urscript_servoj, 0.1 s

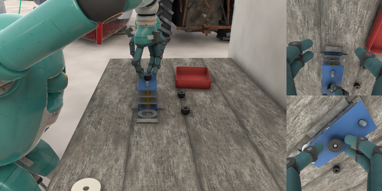R joints 146 45 -89 98 118 -85 27, 447 12 105, 0 0 -100, 59 81 0, 35, tips 0 -27 145, 12 26 146, -12 26 146. L joints 147 74 -93 113 -62 88 69, 446 156 118, -1 -1 -100, 100 3 -1, 73, tips 0 46 145, 12 -44 146, -12 -45 146. Torso joints 341. Base. Camera 476 -784 385, -5 91 -42, 100 4 -2
servoj([2.5455, 0.7920, -1.5554, 1.7164, 2.0597, -1.4755, 0.4787]) # right
rq_move(183) # right
set_thumb([0.000, -0.027, 0.145]) # right
set_index([0.012, 0.026, 0.146]) # right
set_middle([-0.012, 0.026, 0.146]) # right
servoj([2.5581, 1.2848, -1.6232, 1.9713, -1.0738, 1.5405, 1.2100]) # left
rq_move(107) # left
set_thumb([0.000, 0.046, 0.145]) # left
set_index([0.012, -0.044, 0.146]) # left
set_middle([-0.012, -0.045, 0.146]) # left
set_torso([0.341])
set_base([0.000, 0.000, 0.0000])

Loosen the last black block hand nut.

servoj([2.5318, 0.7918, -1.5584, 1.7275, 2.0457, -1.4626, 0.4818]) # right
rq_move(184) # right
servoj([2.5579, 1.2838, -1.6234, 1.9705, -1.0738, 1.5405, 1.2101]) # left
rq_move(106) # left
set_index([0.012, -0.045, 0.146]) # left
